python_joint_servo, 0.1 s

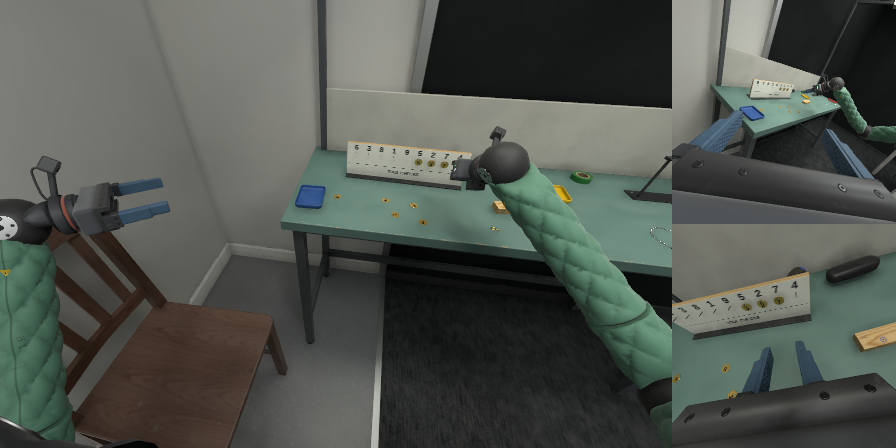R joints 44 32 -36 113 -154 81 39, 869 -150 136, 78 13 -61, 13 -99 -4, 32. L joints -6 27 47 135 -78 76 -25, 503 475 218, 71 -70 -7, -69 -71 12, 110. Torso joints 593. Camera 141 36 542, 73 16 -66, 23 -97 1
right.servo_j([0.771, 0.566, -0.632, 1.976, -2.687, 1.418, 0.686])
right.gripper.move(0.032)
left.servo_j([-0.098, 0.468, 0.813, 2.360, -1.368, 1.322, -0.431])
left.gripper.move(0.110)
torso.move(0.593)

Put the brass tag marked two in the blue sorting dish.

right.servo_j([0.835, 0.494, -0.714, 1.877, -2.755, 1.501, 0.748])
left.servo_j([-0.100, 0.464, 0.813, 2.361, -1.368, 1.322, -0.435])
torso.move(0.595)
